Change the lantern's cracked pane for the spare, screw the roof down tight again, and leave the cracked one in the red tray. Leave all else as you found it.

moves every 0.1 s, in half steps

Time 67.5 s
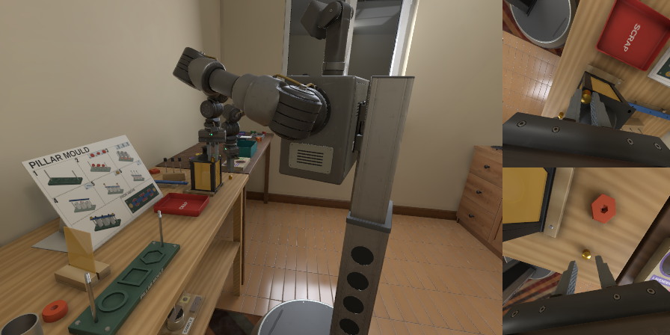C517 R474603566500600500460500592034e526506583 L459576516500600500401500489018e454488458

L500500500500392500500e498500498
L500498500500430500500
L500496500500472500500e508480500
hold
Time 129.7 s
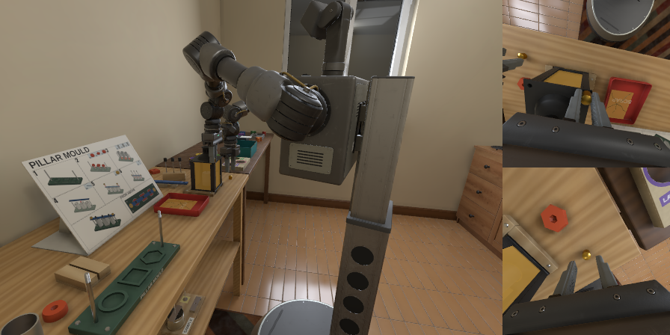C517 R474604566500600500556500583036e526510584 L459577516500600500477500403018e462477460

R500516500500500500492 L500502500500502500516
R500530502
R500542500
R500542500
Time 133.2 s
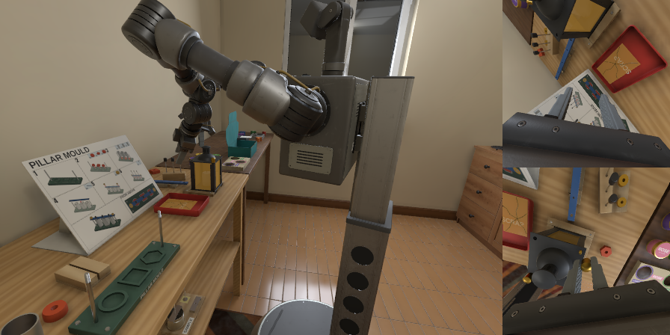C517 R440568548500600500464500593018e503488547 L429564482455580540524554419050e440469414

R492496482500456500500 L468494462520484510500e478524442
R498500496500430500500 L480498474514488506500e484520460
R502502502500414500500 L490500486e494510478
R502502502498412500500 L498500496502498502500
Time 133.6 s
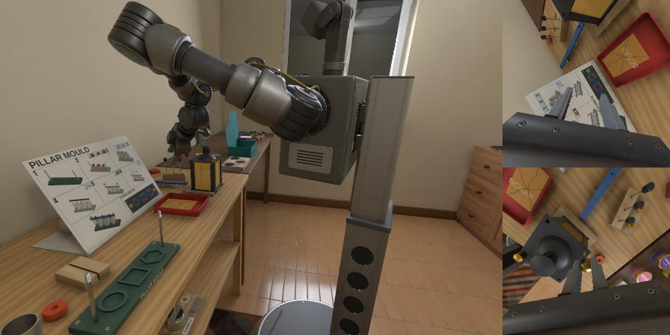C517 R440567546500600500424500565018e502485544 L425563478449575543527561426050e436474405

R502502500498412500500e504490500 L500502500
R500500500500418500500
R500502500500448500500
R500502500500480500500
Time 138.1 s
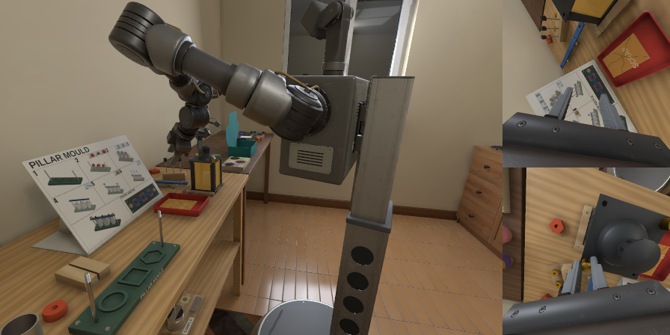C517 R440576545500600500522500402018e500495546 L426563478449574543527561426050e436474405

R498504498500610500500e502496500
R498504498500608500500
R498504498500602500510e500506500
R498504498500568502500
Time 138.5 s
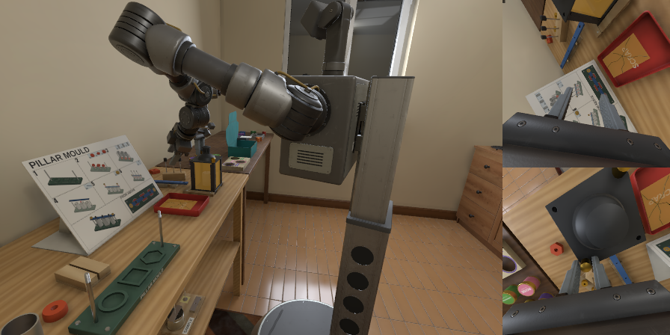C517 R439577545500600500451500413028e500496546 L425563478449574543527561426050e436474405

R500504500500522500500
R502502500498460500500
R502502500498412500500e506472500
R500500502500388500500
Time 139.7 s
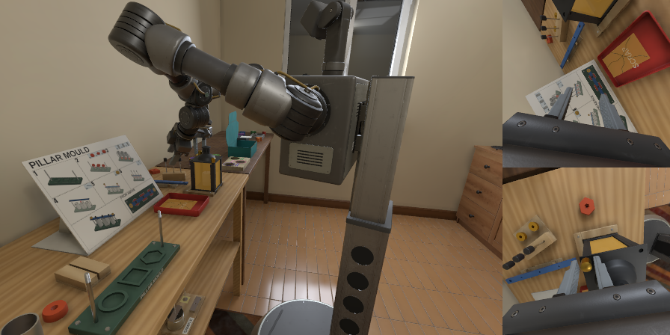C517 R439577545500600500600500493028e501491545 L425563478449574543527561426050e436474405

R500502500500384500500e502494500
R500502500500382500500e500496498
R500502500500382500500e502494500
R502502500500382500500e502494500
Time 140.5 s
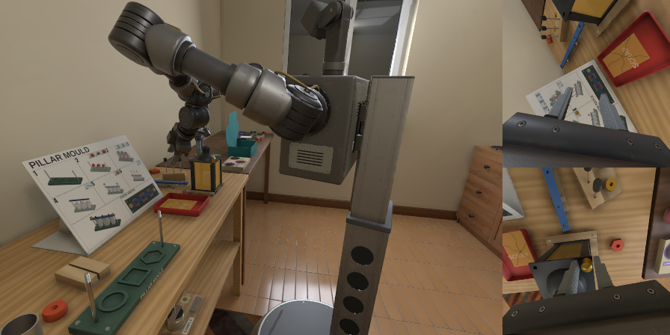C517 R439577545500600500498500600028e501491545 L425563478449574543527561426050e436474405

R500502500500382500500e502496500
R500502500500384500500e502494500
R500500500500382500500e502492500
R500500500500382500500e500498500
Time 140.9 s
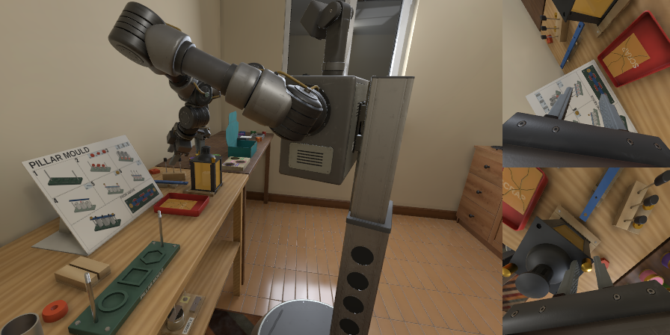C517 R439577545500600500432500574028e501490545 L425563478449574543527561426050e436474405

R500502500500384500500
R500502500500384500500e502490498
R500502500500390500472
R500502500500430500500
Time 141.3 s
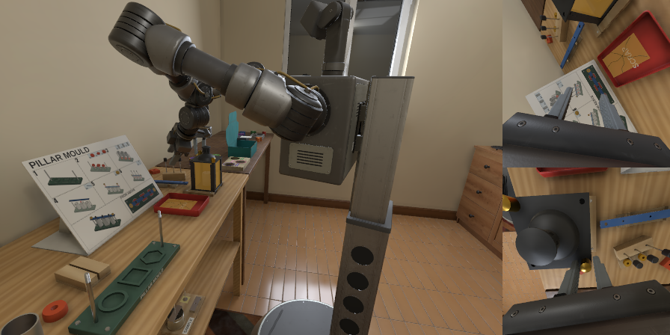C517 R439577545500600500400500494019e501490545 L425563478449574543527561426050e436474405

R502502500500470500500
hold
hold
hold
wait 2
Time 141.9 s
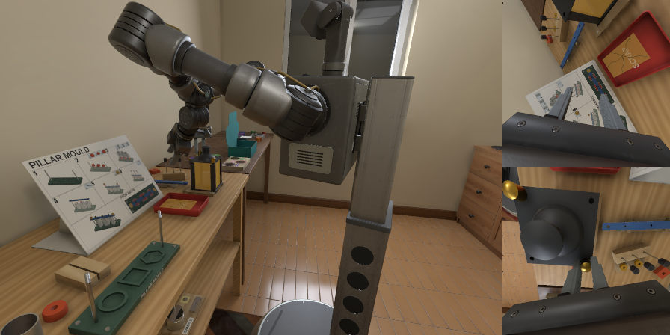C517 R439577545500600500401500488018e502489545 L425563478449574543527561426050e436474405

R500502498500546500500
R500502498500592500500
R500502498498614500500
R500502498498616500500
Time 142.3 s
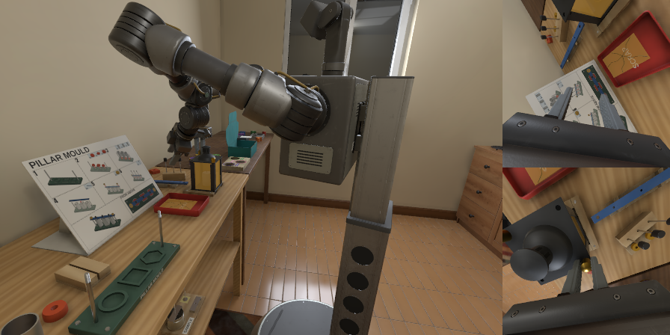C517 R439577545500600500412500547018e501492546 L425563478449574543527561426050e436474405

R500502498500618500500
R502502498500618500500e498510502
R502502498500618500500e500498500
R502502498500618500500e502492500
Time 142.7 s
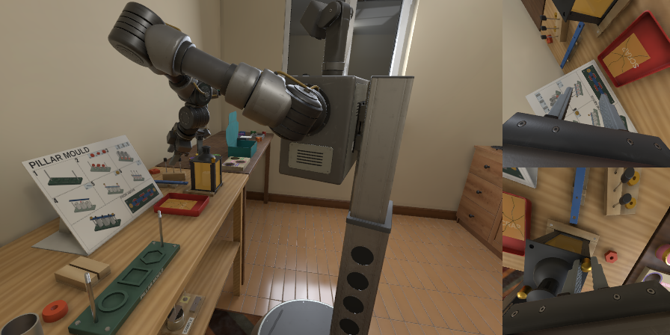C517 R439577545500600500476500597018e500495546 L425563478449574543527561426050e436474405

R502502498500618500500
R502502498500616500500e502498502
R502502498500618500500e502492500
R502502498500618500500e502490500
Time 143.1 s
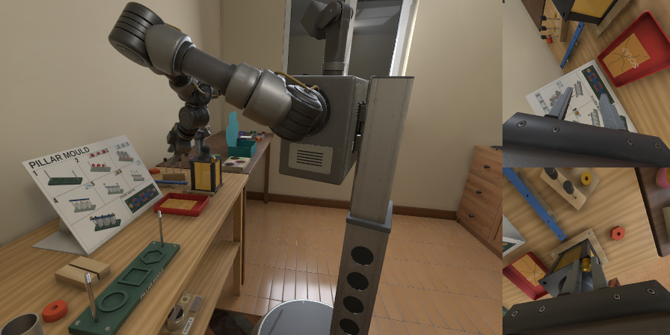C517 R439577545500600500546500589018e500495546 L425563478449574543527561426050e436474405

R500502498500618500500e500496498
R500502498500618500500e500496498
R500502498500616500500e502494500
R500502498500618500500e502494500
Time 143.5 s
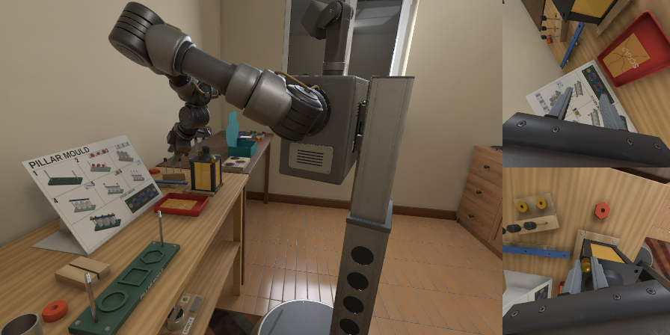C517 R439577545500600500599500516018e500495546 L425563478449574543527561426050e436474405

R500502498500616500500e502494500
R500502498500618500500e500494498
R500502498500618500500
R500502498500618500500e500498500
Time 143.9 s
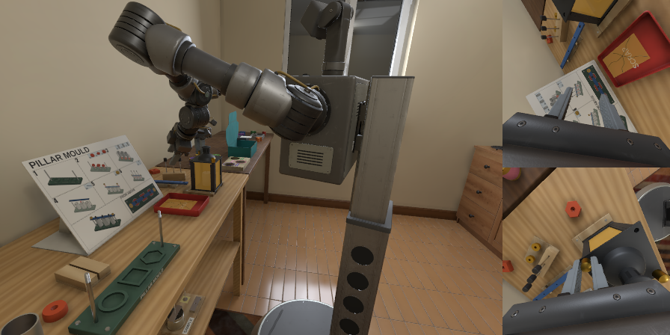C517 R439577545500600500578500438018e500496546 L425563478449574543527561426050e436474405

R500502498500618500500e502494500
R500502498500616500500e502492500
R500502498500618500500e502494500
R500502498500616500500e500494498 L500502500
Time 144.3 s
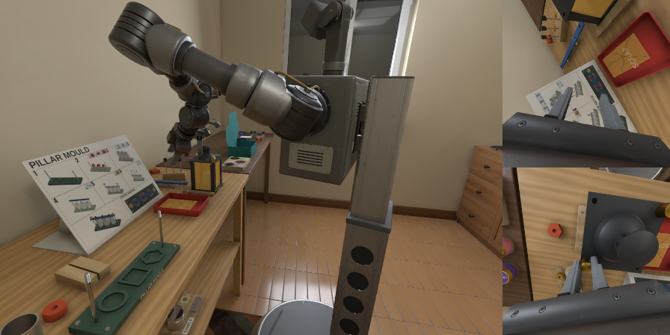C517 R439577545500600500506500400018e500495546 L425563478449574543527561426050e436474405

R500502498500616500500e500500500
R500502498500608500510e500498500
R500502498500572500500
R500502498500524500500
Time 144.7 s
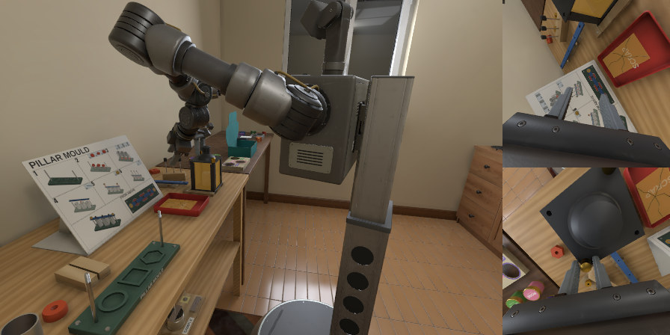C517 R439577545500600500447500415028e500496546 L425563478449574543527561426050e436474405

R500502500500462500500
R500502500500412500500
R502502500500388500500
R502500502500384500500
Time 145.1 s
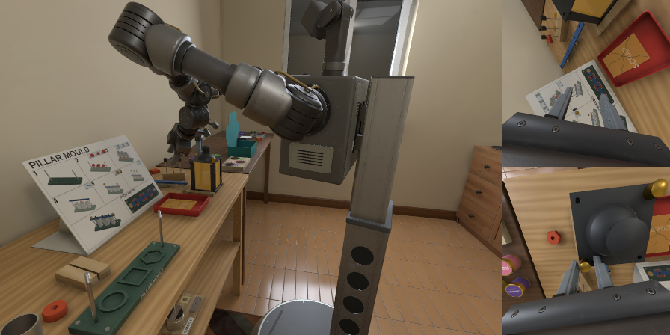C517 R439577545500600500505500400028e501493546 L425563478449574543527561426050e436474405

R502500502500384500500
R500500500500384500500e504482496
R500502498500382500500e502496500
R500504500500382500500e500500500
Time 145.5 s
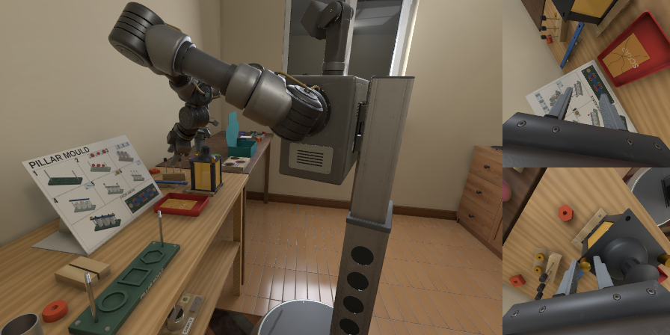C517 R439577545500600500577500436028e501491545 L425563478449574543527561426050e436475405

R500502502500384500500e502494500
R500502500500384500500e502494500
R500502500500382500500e502496500
R500502500500384500500e500500500
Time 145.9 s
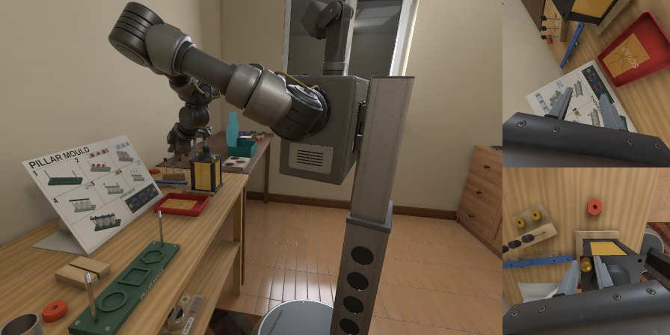C517 R439577545500600500599500514028e501491545 L425563478449574543527561426050e436474405

R500502500500384500500
R500502500500384500500e502494500
R502502500500382500500e502498502
R500502500500384500500
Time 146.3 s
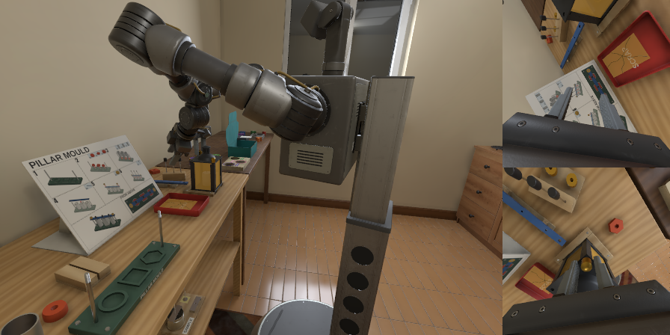C517 R439577545500600500556500583028e501491545 L425563478449574543527561426050e436475405

R500502500500384500500e502490498
R500502498500384500500e502498502
R502502500500384500500e500500502
R500502500500382500500e502494500
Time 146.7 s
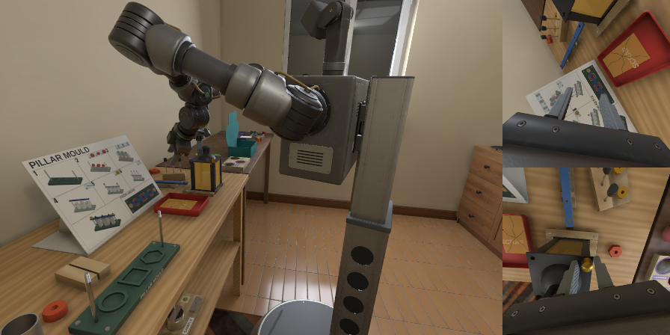C517 R439577545500600500477500597028e501491545 L425563478449574543527561426050e436474405

R500502500500384500500e502494500
R500502500500384500500e502494500
R500502500500384500500e502494500
R502502500500382500500e500496500
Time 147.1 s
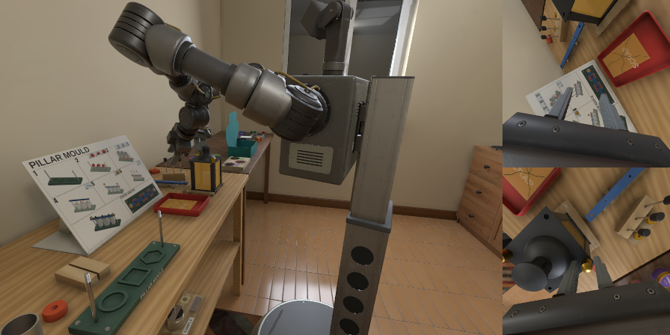C517 R439577545500600500413500550028e501491545 L425563478449574543527561426050e436474405

R500500500500384500500
R500502500500390500472
R500500500500428500500
R502502498500468500500
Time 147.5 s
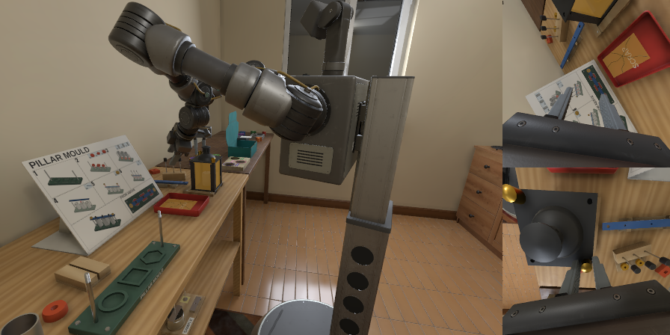C517 R439577545500600500401500489018e501488545 L425563478449574543527561426050e436474405

hold
hold
hold
hold
R500502500500546500500
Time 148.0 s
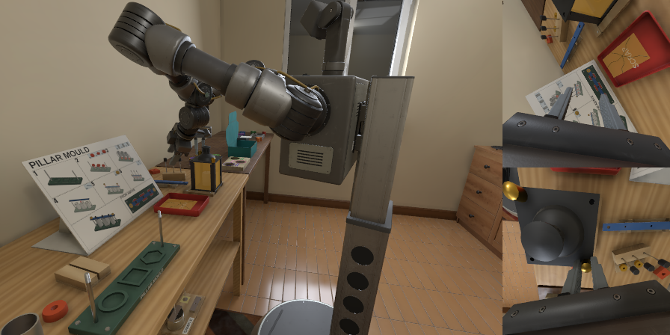C517 R439577545500600500400500490018e502488545 L425563478449574543527561426050e436474405

R500502500500592500500
R500502500500616500500
R502502500500616500500
R502502500500616500500
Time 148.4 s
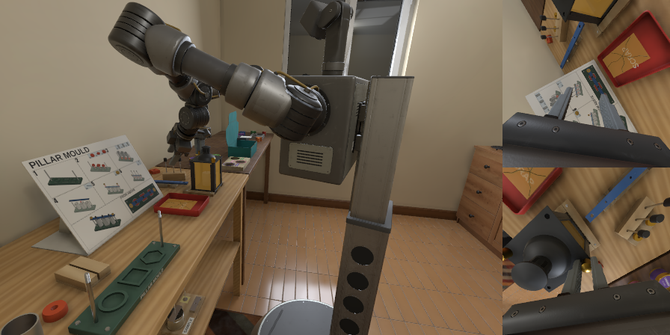C517 R439577545500600500424500565018e501492545 L425563478449574543527561426050e436474405

R502502500500618500500
R502502500500614500500e500506502
R502502498500616502500e502498504
R502502498500616502500e500494500
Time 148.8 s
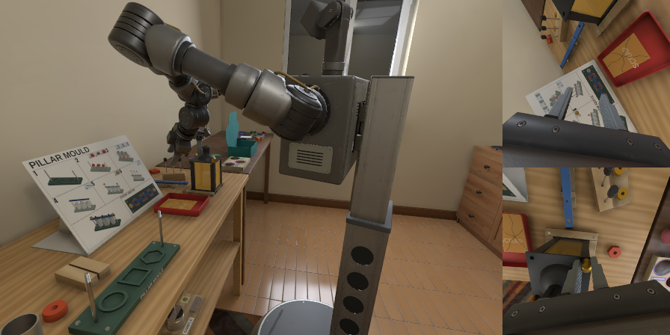C517 R439577545500600500496500600018e500495546 L425563478449574543527561426050e436474405

R502502498500616500500e502490498
R502502498500618500500
R502502496500616500500e502494500
R502502496500616500500e502494500
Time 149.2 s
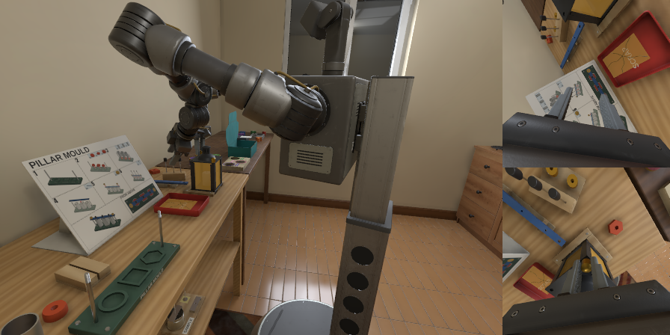C517 R439577545500600501571500571018e500496546 L425563478449574543527561426050e436474405

R502502496500618500500e502494500
R500502496498618500500e500496498
R500502496498616500500e502494500
R500502496500616500500e502494500
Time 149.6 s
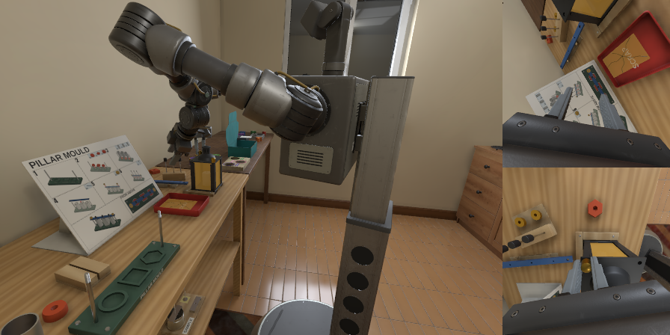C517 R440577546500600500600500494018e500495546 L426563478449574543527561426050e436475405

R498502494500616500500e500498498 L500502498
R498502496500614500500e502494500
R498502496500616502500e502494502
R500502496500616502500e502496504 L500502500
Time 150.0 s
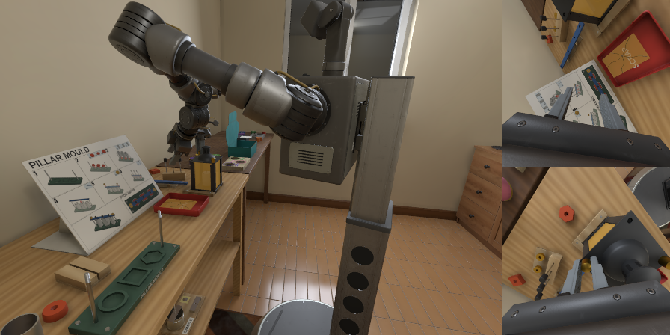C517 R440577545500600500563500423018e500495546 L426563478449574543527561426050e436474405

R498502496500616500500e502492498
R498502498500616500500e502492498
R498502498500616500500e502496500
R498502498500616502500e500500502
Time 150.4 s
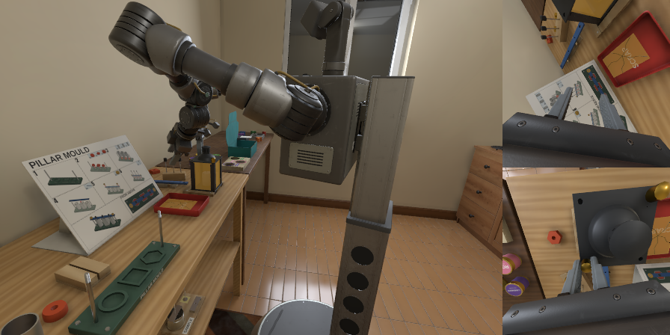C517 R440577545500600500486500401018e500495546 L426563478449574543527561426050e436474405

R498502498500610502510e502498504
R498502500500572500500
R498502500500524500500
R498502500500460500500
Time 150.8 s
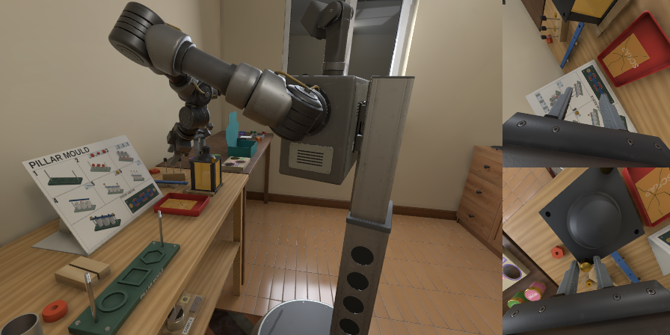C517 R439577545500600500450500413028e500496546 L425563478449574543527561426050e436474405

R500502500500412500500e508470500
R502502500500388500500
R502500500500384500500
R502502500500382500500e504486500
